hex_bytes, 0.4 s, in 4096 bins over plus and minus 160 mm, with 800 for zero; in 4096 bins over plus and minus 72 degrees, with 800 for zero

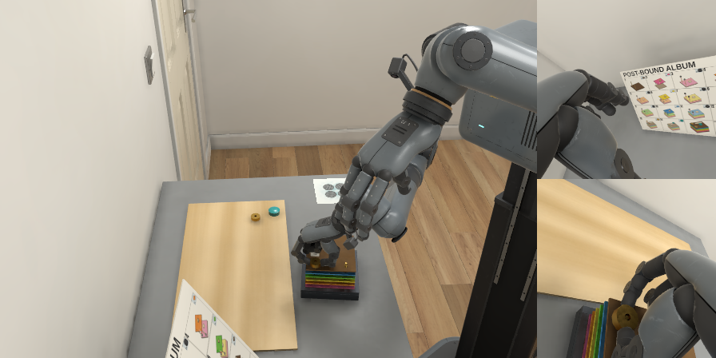R 85 921 964, 0 100 -1, -91 1 42, 9, tips 16 28 108, 25 62 109, 6 45 64, -14 42 57. L 139 492 634, 0 100 0, 79 0 61, 96, tips 17 13 122, 29 -106 123, 6 -107 125, -18 -107 121. Base. Camera 1858, -2 58 82, 100 3 0

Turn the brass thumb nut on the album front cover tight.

7F380381C807802805FFF800800800800800800800800800800800800800800800800800800000800800800800800800800800800800800800800800800
